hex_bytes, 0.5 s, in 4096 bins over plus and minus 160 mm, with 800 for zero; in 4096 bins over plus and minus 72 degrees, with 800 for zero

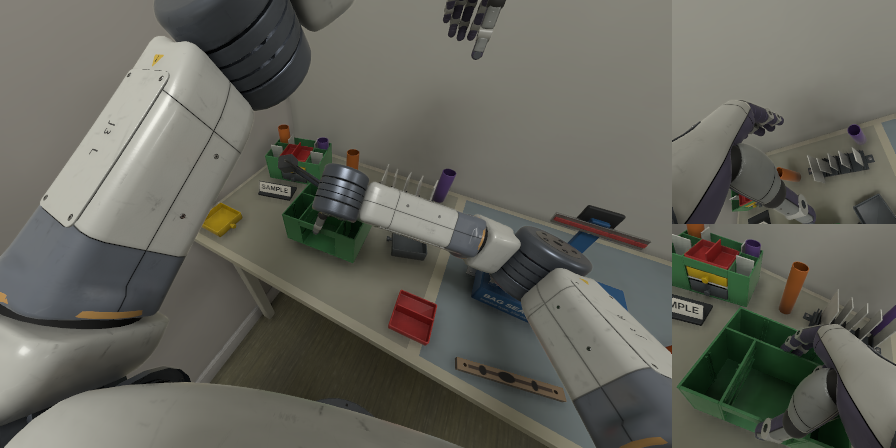R -20 415 394, -31 94 14, 44 1 90, 86, tips 15 -4 124, 24 96 125, 6 97 125, -10 41 59, -22 41 53. L 220 95 474, 0 100 0, -24 0 -97, 96, tips 15 12 123, 21 -106 124, 4 -106 125, -13 -107 122, -28 -104 102. Base. Head 14 49. Camera 534, 0 75 66, 100 0 0

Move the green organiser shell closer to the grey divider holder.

87DAF28AA738806A144237FC8158018007F38008007F28018018097EC7FC8117E9800800800800800800000800800800800800800800800800800800800800800800800800800800800
